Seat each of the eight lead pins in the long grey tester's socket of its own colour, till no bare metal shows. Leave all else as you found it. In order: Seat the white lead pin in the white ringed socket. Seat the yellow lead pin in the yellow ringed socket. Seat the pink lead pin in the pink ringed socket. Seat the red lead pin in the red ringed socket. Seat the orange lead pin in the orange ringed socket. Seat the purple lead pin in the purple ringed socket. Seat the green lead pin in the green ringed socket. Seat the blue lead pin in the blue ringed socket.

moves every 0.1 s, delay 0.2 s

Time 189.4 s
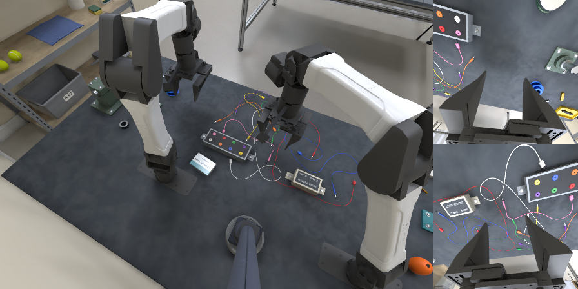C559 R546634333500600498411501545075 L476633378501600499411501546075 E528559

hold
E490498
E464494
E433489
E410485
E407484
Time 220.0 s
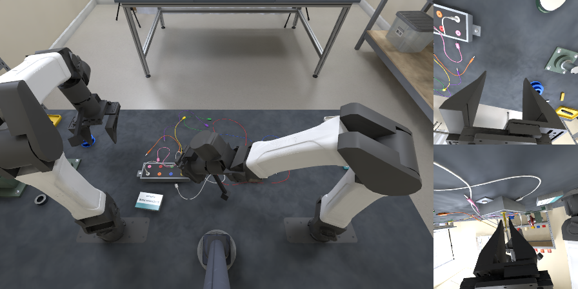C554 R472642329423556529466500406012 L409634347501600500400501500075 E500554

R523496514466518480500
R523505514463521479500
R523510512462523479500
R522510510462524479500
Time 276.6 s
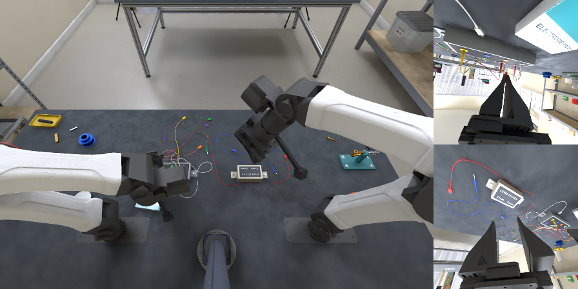C554 R530631333474594523434500425044 L454644328479553582403500476004 E500554

hold
L499503501502498500500
L500505502502496499500
L500507502502495499500
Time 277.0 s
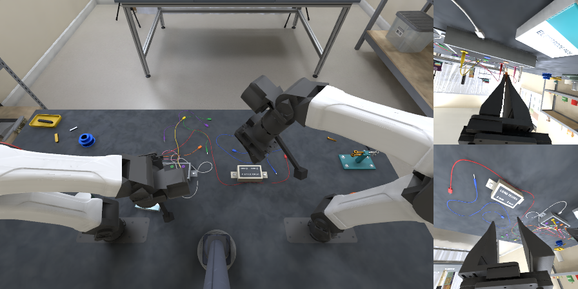C554 R530631333474594523434500425044 L454644328479552583403501475004 E500554

L500507502502495499500
L499507502502496499500
L499507501501497499500
L499506500
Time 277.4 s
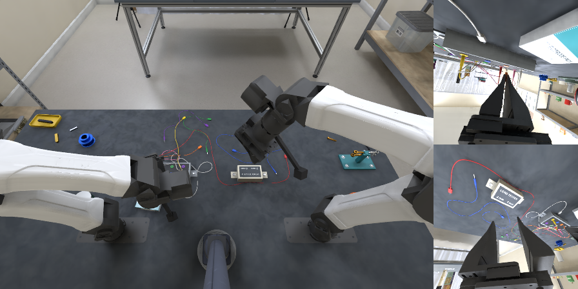C554 R530631333474594523434500425044 L454646329475552582405502470004 E500554

L498507499500498501500
L497508499500497501500
L497508499
L497506500500498501500
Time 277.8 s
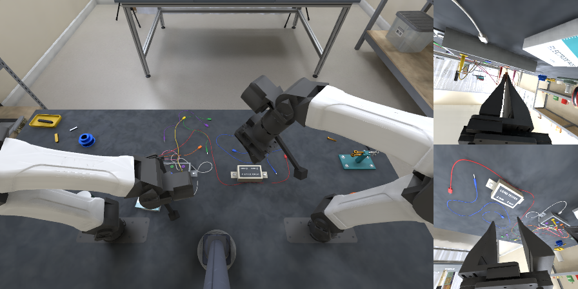C554 R530631333474594523434500425044 L454647329474550582405504468004 E500554

L497505500
L497505500500499502500
hold
hold
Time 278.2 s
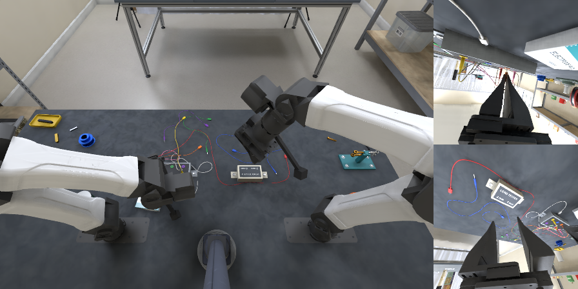C554 R530631333474594523434500425044 L454647330473550582406504467004 E500554

hold
L498508497496499502500
L499513495493499503500
L498517492490499503500
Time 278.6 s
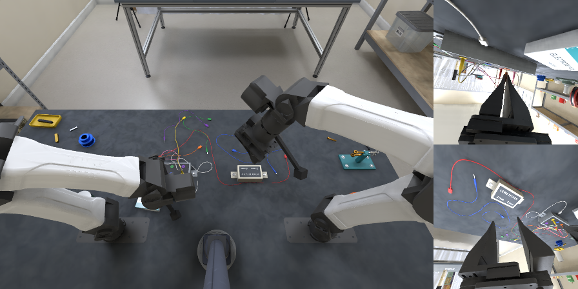C554 R530631333474594523434500425044 L454648330473550582406503467004 E500554

L496521489489498502500
L495523486488497500500
L494525484487497500500
L493524483
